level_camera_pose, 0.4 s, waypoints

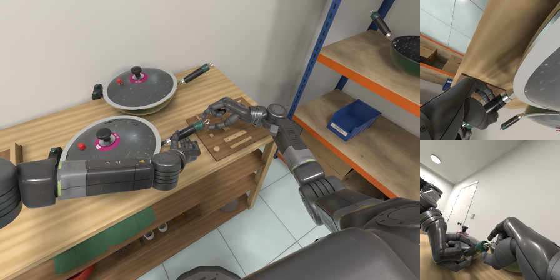R -6 479 481, -87 45 -19, -49 -83 28, 17, tips 15 25 125, 15 69 125, 7 44 74, -10 40 66, -21 39 59. L -97 526 452, -13 2 99, -46 -89 -4, 24, tips 15 -27 124, 24 -66 126, 6 -66 126, -10 -43 55, -22 -42 51. Base. Head -22 50. Camera 632, 0 77 64, 100 0 0
R498620370413545481451417528017t500500500i500500500m500500500r500500500l500500500 L476631363487502599454411496024t500500500i500500500m500500500r500500500l500500500 B500500500 E500500

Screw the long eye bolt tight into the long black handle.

R498620370413545481451417528007t500507500i500496500m500500499r500500499l499500499 L476631363487502599454411496009t501486497i499506498m500510496r500501500
